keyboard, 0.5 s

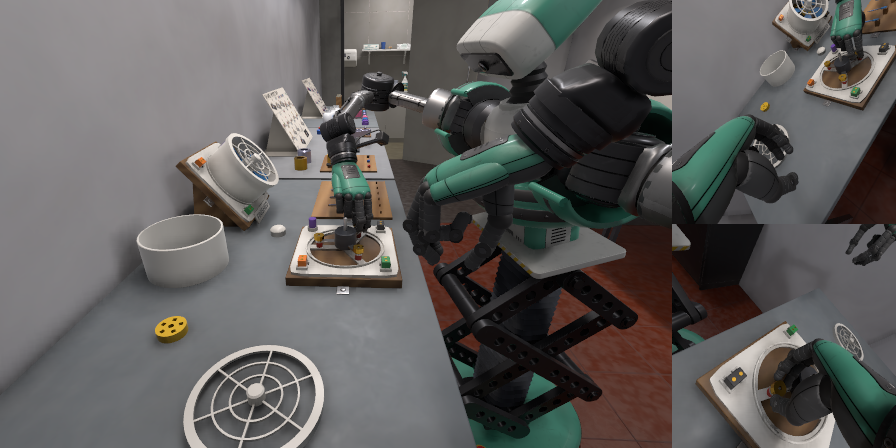R 45 330 680, 1 100 -2, 25 -2 -97, 16, tips 15 30 124, 24 62 125, 7 60 124, -10 42 56, -22 41 51. L 124 188 314, 0 100 1, 87 0 -49, 24, tips 15 -27 124, 24 -67 125, 6 -66 125, -10 -41 66, -21 -39 60. Camera 1237, -1 43 90, 100 1 0

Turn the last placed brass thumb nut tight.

R> w1 q6 z2 thumb 0 -2 0 middle 0 1 0
